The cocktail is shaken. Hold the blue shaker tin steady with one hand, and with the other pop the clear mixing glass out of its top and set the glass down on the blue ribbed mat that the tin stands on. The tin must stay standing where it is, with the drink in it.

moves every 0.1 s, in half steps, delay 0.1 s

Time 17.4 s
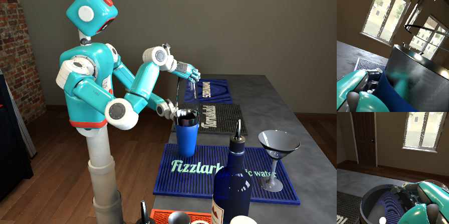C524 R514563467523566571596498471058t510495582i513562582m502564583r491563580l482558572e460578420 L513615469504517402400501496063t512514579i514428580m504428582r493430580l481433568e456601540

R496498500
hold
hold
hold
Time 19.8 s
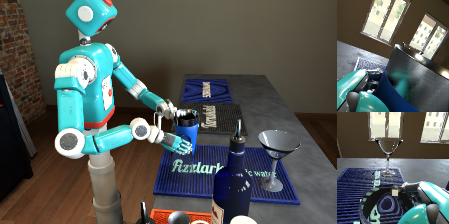C524 R507613433547566559580498439058t509495581i514562582m502564583r492563580l482558572e423598412 L513615469504517402400501496063t512514579i515428580m504428582r493430580l481433568e456601540

hold
hold
R498498500 L498498500500500500500
hold
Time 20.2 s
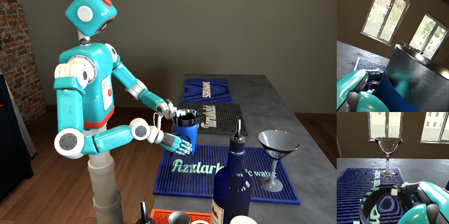C524 R506613433547566559580498439058t509495581i514562582m502564583r492563580l482558572e423598412 L513615469504517402400501496063t512514579i515428580m504428582r493430580l481433568e456601540

hold
hold
Rt501530499i499479499m501488500r500493501l500499500 Lt499471504i501518503m499512501r500508502
Rt500505501i500496500m500498500r500499500l500499500 Lt499496501i500503501m500502500r500501500
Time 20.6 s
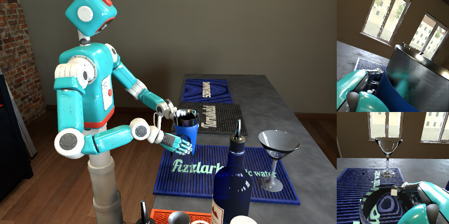C524 R507613433546566559580498439058t509495581i514562582m502564583r492563580l482558572e423598412 L513615469504517402400501496063t512514579i515428580m504428582r493430580l481433568e456601540

Rt500498500i500502500m500502500r500502500l500502499 Lt500502499i500498499m500498499r500498499l500499499
Rt499497499i500503500m500504500r500504500l500503499 Lt500504497i500497498m500497498r500497498l500497498
Rt500496499i500508499m500508499r500509499l499509496 Lt499506496i500493495m500493495r500491494l500490492
Rt500495497i500509497m500507498r500508498l499513494 Lt500509492i500487491m499489492r500488492l499487489
